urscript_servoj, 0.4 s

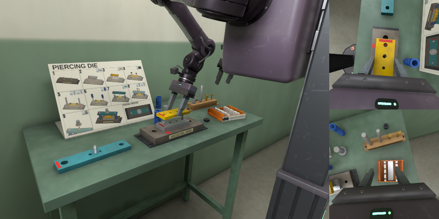R joints 134 84 -142 141 -75 -23 -21, 364 -314 182, 33 -9 -94, -28 -96 0, 60. L joints 103 -15 -126 92 -75 15 95, 375 18 99, 4 42 -91, 99 -11 0, 56. Torso joints 828. Base. Camera -177 614 391, 67 -66 -34, -69 -72 4
servoj([2.3394, 1.4702, -2.4785, 2.4601, -1.3020, -0.3975, -0.3672]) # right
rq_move(116) # right
servoj([1.8020, -0.2671, -2.2062, 1.6058, -1.3104, 0.2624, 1.6636]) # left
rq_move(126) # left
set_torso([0.828])
set_base([0.000, 0.000, 0.0000])

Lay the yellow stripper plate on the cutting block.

servoj([2.3393, 1.4712, -2.4787, 2.4607, -1.3022, -0.3985, -0.3676]) # right
servoj([1.7606, -0.2848, -2.2360, 1.5695, -1.2946, 0.2408, 1.6591]) # left
rq_move(149) # left
set_base([0.000, 0.000, -0.0001])
